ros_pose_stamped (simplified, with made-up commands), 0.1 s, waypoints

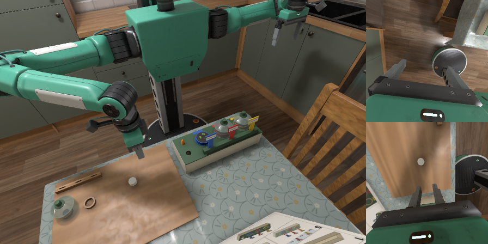R 520 -309 158, -1 0 -100, -100 2 1, 30. L 338 441 285, 0 1 -100, 0 -100 -1, 110. Camera 913 -303 635, -66 26 -71, 42 91 -6
right_pose: {position: {x: 0.5200, y: -0.3093, z: 0.1579}, orientation: {x: 0.701, y: -0.713, z: -0.003, w: 0.001}}
right_gripper: {position: 0.0301}
left_pose: {position: {x: 0.3376, y: 0.4412, z: 0.2851}, orientation: {x: -1.000, y: 0.000, z: -0.001, w: 0.003}}
left_gripper: {position: 0.1100}

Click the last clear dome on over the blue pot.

right_pose: {position: {x: 0.5182, y: -0.3844, z: 0.1591}, orientation: {x: 0.703, y: -0.711, z: -0.002, w: 0.000}}
left_pose: {position: {x: 0.3378, y: 0.4416, z: 0.2852}, orientation: {x: -1.000, y: 0.000, z: 0.001, w: 0.000}}
